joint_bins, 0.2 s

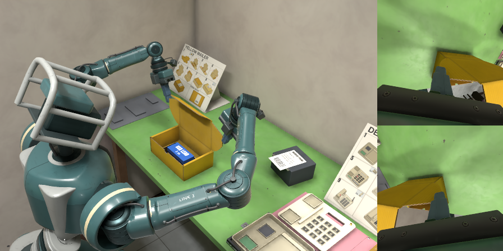R joints 103 32 -83 72 -66 88 -134, 548 -113 990, 2 42 -91, -4 -91 -42, 0. L joints 108 40 -95 60 122 -94 22, 565 239 988, -1 -42 -91, -4 -91 42, 0. Torso joints 255. Base. Camera -250 -874 1816, 52 63 -57, 77 -64 0

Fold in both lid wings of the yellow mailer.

128 132 129 141 128 125 136 1 130 136 128 143 130 130 135 0 128 128 128 128
